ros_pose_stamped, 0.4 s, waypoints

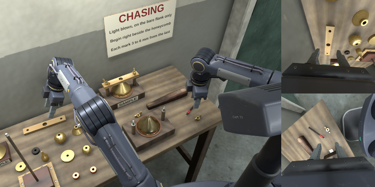R 412 -39 141, 7 -6 -100, -99 10 -8, 44. L 486 563 90, -14 42 -90, -95 -31 0, 55. Base. Camera -223 281 869, 69 -10 -72, -14 -99 1
right_pose: {position: {x: 0.4120, y: -0.0392, z: 0.1406}, orientation: {x: -0.670, y: 0.741, z: -0.048, w: 0.006}}
right_gripper: {position: 0.0438}
left_pose: {position: {x: 0.4857, y: 0.5634, z: 0.0900}, orientation: {x: -0.789, y: 0.570, z: 0.183, w: 0.134}}
left_gripper: {position: 0.0552}
base: {forward: 0.0000, left: 0.0000, turn_left: 0.000}

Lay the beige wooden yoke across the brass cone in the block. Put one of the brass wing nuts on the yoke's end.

right_pose: {position: {x: 0.4178, y: -0.0703, z: 0.0956}, orientation: {x: -0.838, y: 0.546, z: -0.015, w: 0.003}}
left_pose: {position: {x: 0.4860, y: 0.5627, z: 0.0902}, orientation: {x: -0.789, y: 0.570, z: 0.183, w: 0.134}}
base: {forward: -0.0002, left: 0.0001, turn_left: 0.000}
